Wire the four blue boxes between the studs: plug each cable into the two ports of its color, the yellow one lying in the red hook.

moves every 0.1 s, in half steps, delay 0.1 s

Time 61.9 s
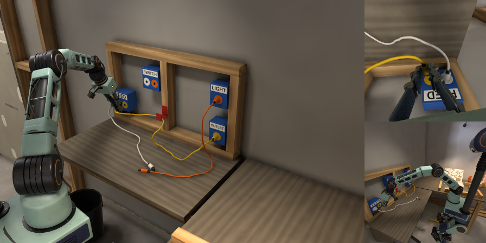C527 R416663609525589538411506545016e390577498

R488498511504518504500
R491498508503512503500
R494498505501506501500
R500500500
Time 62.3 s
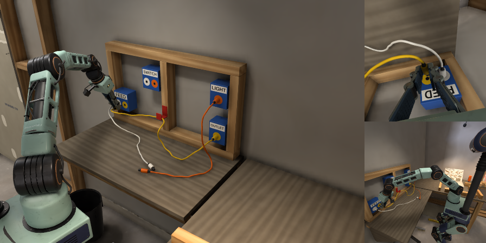C527 R413662611527589537418501557016e387580500

hold
hold
R500500500500502500500
hold
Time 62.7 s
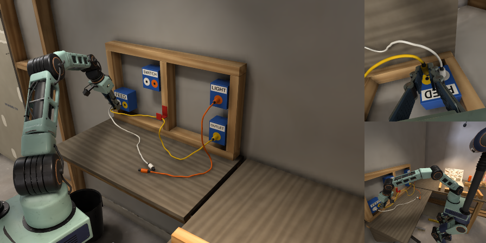C527 R413662611527589537419500558016e387580500

hold
R511502506
R524506511
R522506512501500499500
